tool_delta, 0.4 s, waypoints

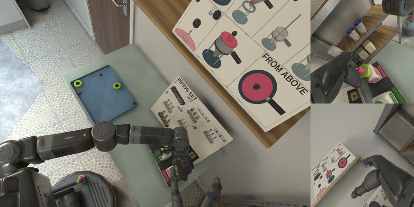R 171 514 42, 21 -11 97, 94 -26 -23, 96, tips 15 -12 123, 21 106 124, 4 106 125, -13 107 122, -28 104 102. L 222 917 105, -1 100 0, -40 0 92, 40, tips 15 -19 124, 25 -74 126, 6 -74 125, -10 -43 56, -22 -41 51. Base. Camera 1067, 11 89 44, 99 -13 0

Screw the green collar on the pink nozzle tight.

R500500501500500500500 L499501500500499499503t500501500i500499500m500499500r500500500l501501501 B500500500
